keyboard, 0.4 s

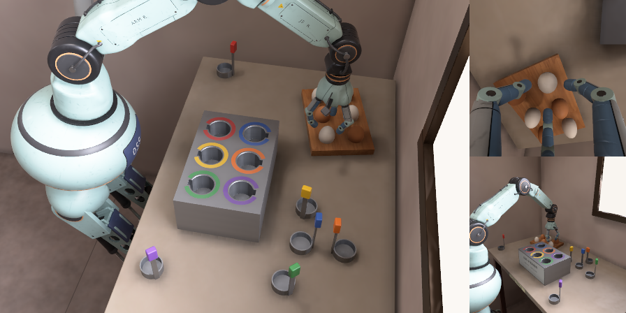R 246 999 1005, 0 100 0, -61 0 79, 60, tips 0 -38 146, 33 19 147, -33 19 147. Base. Camera 1088, 0 75 66, 100 1 0

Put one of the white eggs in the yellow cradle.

> d1 f38 x12 thumb 0 5 0 index -5 -2 0 middle 5 -3 0
